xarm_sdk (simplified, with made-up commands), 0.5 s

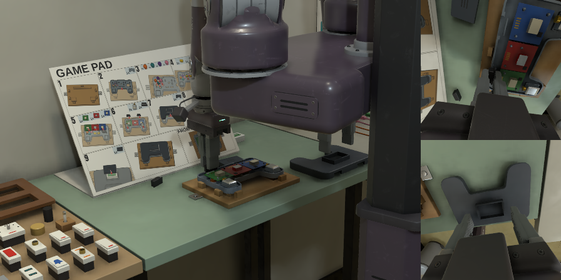R 156 -305 61, 0 0 -100, -20 -98 0, 72. L 345 -69 51, 0 0 -100, -97 23 0, 11. Base. Camera -493 962 546, 60 -74 -32, -78 -62 -4
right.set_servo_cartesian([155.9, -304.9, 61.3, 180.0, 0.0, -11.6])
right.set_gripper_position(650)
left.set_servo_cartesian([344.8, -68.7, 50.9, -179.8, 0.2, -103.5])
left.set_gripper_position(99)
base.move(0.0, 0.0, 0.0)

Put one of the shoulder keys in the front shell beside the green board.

right.set_servo_cartesian([155.9, -304.9, 61.2, 180.0, 0.0, -11.7])
left.set_servo_cartesian([344.6, -68.4, 46.1, -179.8, 0.2, -103.6])
left.set_gripper_position(63)
base.move(0.1, 0.0, 0.0)
